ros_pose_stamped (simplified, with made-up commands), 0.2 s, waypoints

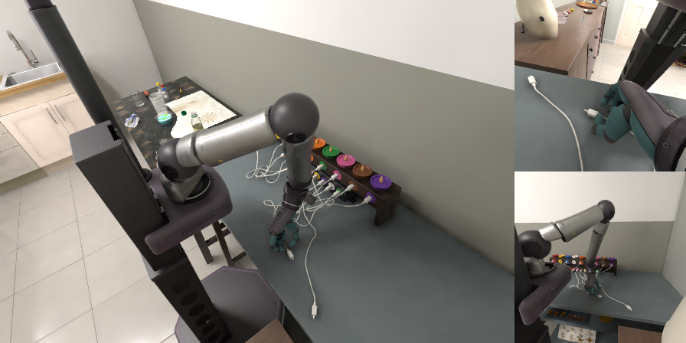R 238 -214 23, -8 -45 -89, -98 18 0, 9, tips 17 30 106, 18 64 108, 6 44 74, -10 40 66, -22 39 59. Base. Camera -40 -634 801, 35 67 -65, 82 -55 -13
pose: {position: {x: 0.2385, y: -0.2140, z: 0.0226}, orientation: {x: 0.624, y: -0.746, z: 0.149, w: 0.179}}
gripper: {position: 0.0087}
thumb: {thumb_x: 0.0171, thumb_y: 0.0301, thumb_z: 0.1061}
index: {index_x: 0.0176, index_y: 0.0640, index_z: 0.1078}
middle: {middle_x: 0.0061, middle_y: 0.0436, middle_z: 0.0740}
ring: {ring_x: -0.0098, ring_y: 0.0402, ring_z: 0.0659}
little: {little_x: -0.0216, little_y: 0.0387, little_z: 0.0594}
base: {forward: 0.0000, left: 0.0000, turn_left: 0.000}

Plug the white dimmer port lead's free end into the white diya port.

pose: {position: {x: 0.2385, y: -0.2140, z: 0.0206}, orientation: {x: 0.626, y: -0.745, z: 0.149, w: 0.177}}
gripper: {position: 0.0082}
thumb: {thumb_x: 0.0166, thumb_y: 0.0302, thumb_z: 0.1058}
index: {index_x: 0.0170, index_y: 0.0640, index_z: 0.1086}
middle: {middle_x: 0.0060, middle_y: 0.0438, middle_z: 0.0743}
ring: {ring_x: -0.0098, ring_y: 0.0402, ring_z: 0.0652}
little: {little_x: -0.0215, little_y: 0.0387, little_z: 0.0595}
base: {forward: 0.0004, left: 0.0000, turn_left: 0.000}
